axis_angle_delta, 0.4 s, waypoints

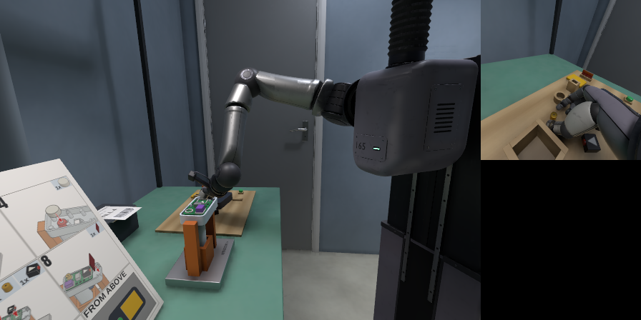R 492 -306 21, 57 -8 -82, -13 -99 0, 14, tips 12 21 104, 12 59 106, 5 36 63, -8 34 55. Base. Camera 499 407 329, -22 -95 -21, -97 23 -4

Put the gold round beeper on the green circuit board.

position: 0.0 0.0 -0.1; rotation: 0.84 0.47 0.25 0.2; gripper: 0.5; thumb: 0.0 0.5 0.0; index: 0.0 -0.8 0.0; middle: 0.0 0.0 0.0; ring: 0.0 0.0 -0.1
base: 0.0 0.0 0.1
